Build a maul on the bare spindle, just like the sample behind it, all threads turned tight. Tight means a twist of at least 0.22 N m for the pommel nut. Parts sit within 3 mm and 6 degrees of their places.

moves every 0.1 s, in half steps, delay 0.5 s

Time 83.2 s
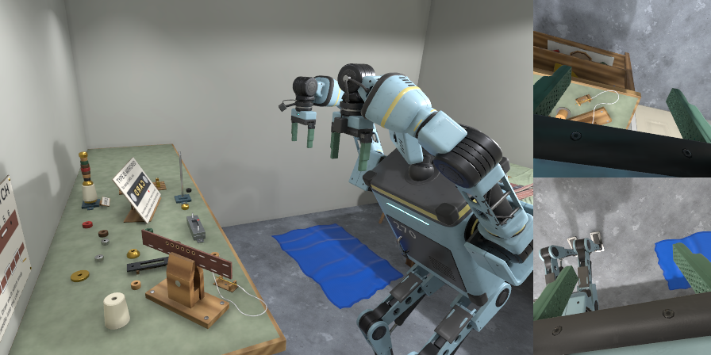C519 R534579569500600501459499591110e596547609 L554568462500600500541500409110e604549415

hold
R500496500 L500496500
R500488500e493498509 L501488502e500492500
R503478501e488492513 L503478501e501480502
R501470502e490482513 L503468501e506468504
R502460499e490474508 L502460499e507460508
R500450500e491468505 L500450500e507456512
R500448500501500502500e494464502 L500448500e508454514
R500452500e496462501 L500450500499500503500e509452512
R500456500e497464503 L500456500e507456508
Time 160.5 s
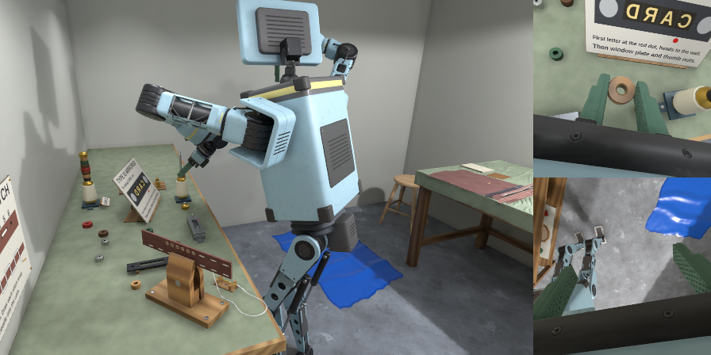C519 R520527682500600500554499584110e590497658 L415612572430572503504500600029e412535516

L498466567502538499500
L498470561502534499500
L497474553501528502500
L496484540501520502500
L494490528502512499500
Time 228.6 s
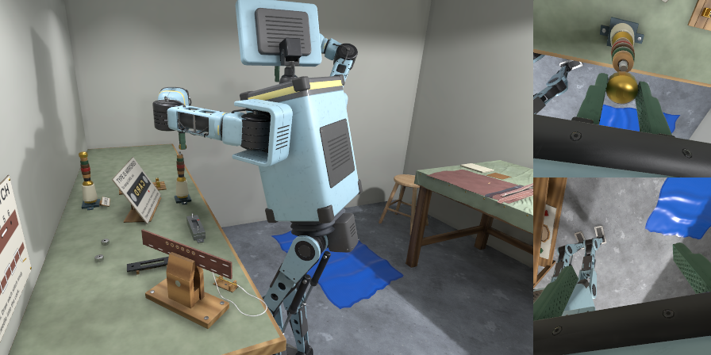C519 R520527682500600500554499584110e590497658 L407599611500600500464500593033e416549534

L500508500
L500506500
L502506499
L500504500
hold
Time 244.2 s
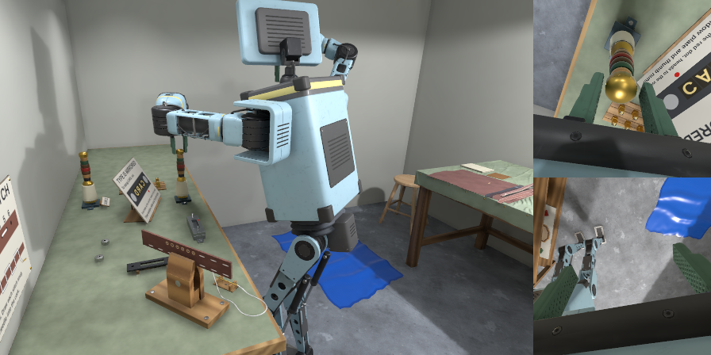C519 R520527682500600500554499584110e590497658 L405603610499600500433500426042e415553533

L500500500500388500500e500494500
L500500500500388500500
L500500500500390500500
L500500500502388499500
L500500500502390499500
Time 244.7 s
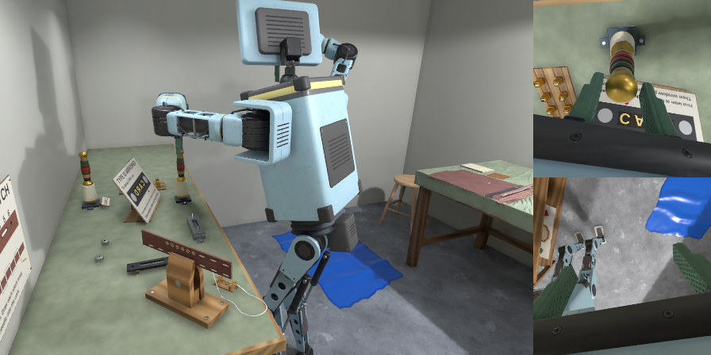C519 R520527682500600500554499584110e590497658 L405603610500600500530500404042e415553533

L500500500500388500500
L500500500499388498500
L500500500502390499500
L500500500502390499500
L500500500500388500500
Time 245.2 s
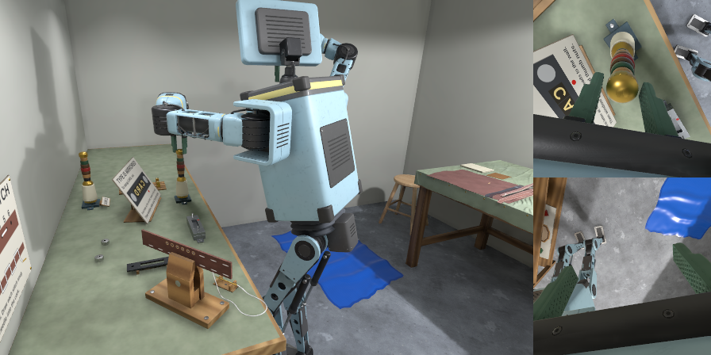C519 R520527682500600500554499584110e590497658 L405603610500600500597500477042e415553533

L500500500499388498500
L500500500500388500500
L500500500500388500500
L500500500502388499500
L500500500502388499500
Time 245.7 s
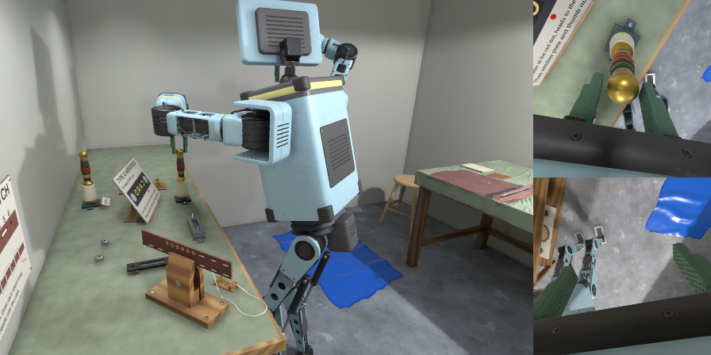C519 R520527682500600500554499584110e590497658 L405603610500600500569500573042e415553533

L500500500500404500478
L500500500500482500500
L500500500500564500500
L500500500498604501500
L500500500498612501500
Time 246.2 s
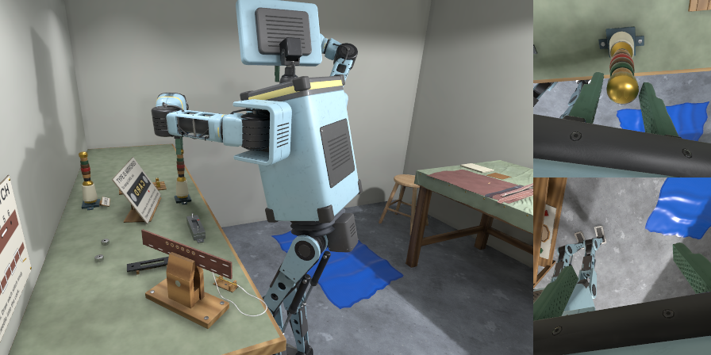C519 R520527682500600500554499584110e590497658 L405603610500600500471500596042e415554533

L499500498498612501500
L499500498500612500500
L499500498498612501500
L500500500499610503500
L500500500499612503500
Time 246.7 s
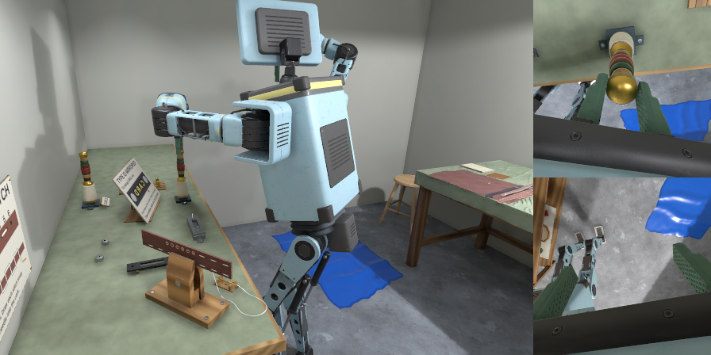C519 R520527682500600500554499584110e590497658 L405603610500600500517500598033e416553533

L500500500499612503500
L499500498499612503500
L497500499499612503500
L498500501499612503500
L498500501501612502500
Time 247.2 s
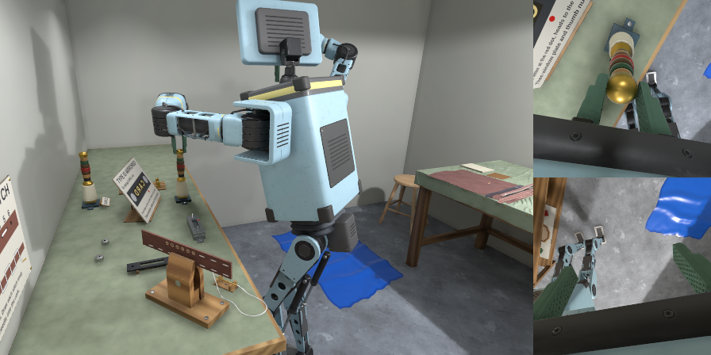C519 R520527682500600500554499584110e590497658 L405603610500600500594500535033e415553533

L500500500501612502500
L500500500501610502500
L500500500501612502500
L498500501500612500500
L498500501500610500500
